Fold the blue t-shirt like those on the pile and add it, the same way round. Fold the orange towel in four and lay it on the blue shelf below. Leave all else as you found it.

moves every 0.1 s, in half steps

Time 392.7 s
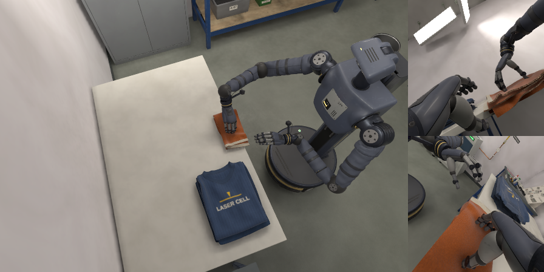C564 R526817423493600497534500406086t515496625i521597626m504596625r487592622l473593608e574786498 L565816398408540495539591510078t515500624i521407626m504407625r487407622l473408608e662819332

L482536531494498525500
L480534528494498525500t500502500i500497500m500497500r500497500
L480532525495500524500l500498499
L480528522497500520500t500502500m500498500l500498499
L483524519497500517500
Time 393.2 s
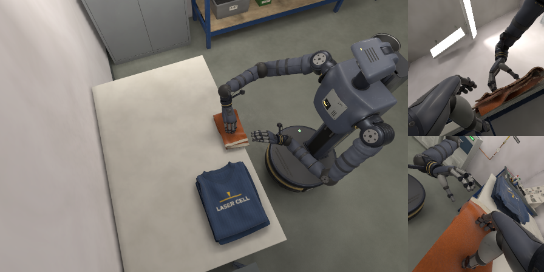C564 R526817423493600497534500406086t515496625i521597626m504596625r487592622l473593608e574786498 L560824405402519493518598506084t515503624i521404626m504404625r487403622l473404607e656822343

L485518517497500514500
L491510508
hold
L500500500500500500500
hold
hold
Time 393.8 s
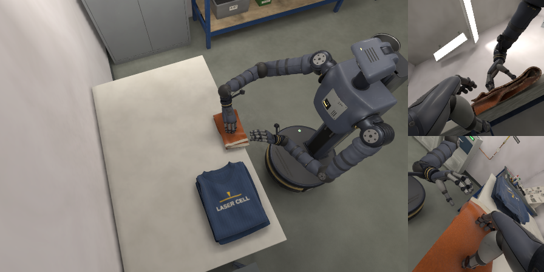C564 R526817424493600497534500406086t515496625i521597626m504596625r487592622l473593608e574786498 L558825407401513492513599504085t515503624i521403626m504403625r487403622l473404607e653822347

L490502504488500508500
L481504507478500515500
L480504505484500518500
L480502500497500517500
L480498497504500513500
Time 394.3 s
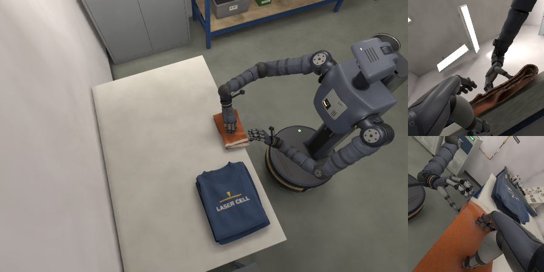C564 R526817424493600497534500406086t515496625i521597626m504596625r487592622l473593608e574786498 L554825407400499492499600495085t515503624i521403626m504403625r487403622l473404607e647821351

L479498495505500509500
L478498494506500503500
L478496494506500500500
L476496495503500500500
L476496495500500503500t500499500l500499500
